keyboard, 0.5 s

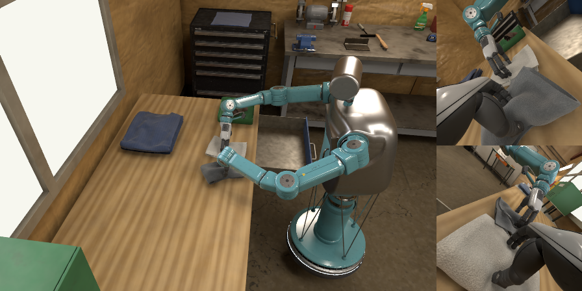R 48 1132 1340, -1 100 -4, -20 -5 -98, 64, tips 15 7 124, 21 87 125, 4 86 125. L 33 1134 1174, -1 100 4, 24 5 -97, 46, tips 16 -17 124, 21 -77 125, 4 -78 125. Base. Camera 1979, 0 64 77, 100 -1 0

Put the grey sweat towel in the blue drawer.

R> a1 s3 x23 thumb 2 21 -2 index 0 -14 0 middle 0 -9 -1 L> a1 w4 z14 index 1 0 1 middle 0 1 1
